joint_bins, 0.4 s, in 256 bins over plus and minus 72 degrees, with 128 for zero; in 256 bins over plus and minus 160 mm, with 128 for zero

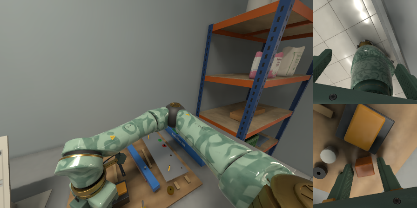R joints 112 29 -92 118 -121 106 -55, 453 -79 31, 0 0 -100, -94 -35 0, 42. L joints 65 96 -38 144 142 -116 119, 330 350 63, -7 -1 -100, 49 -87 -3, 110. Torso joints 154. Base. Head -46 20. Camera 221 -67 424, 65 -67 -35, -72 -70 0

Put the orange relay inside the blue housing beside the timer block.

128 128 128 128 128 128 128 0 128 128 128 128 128 128 128 255 128 128 128 128 128 128
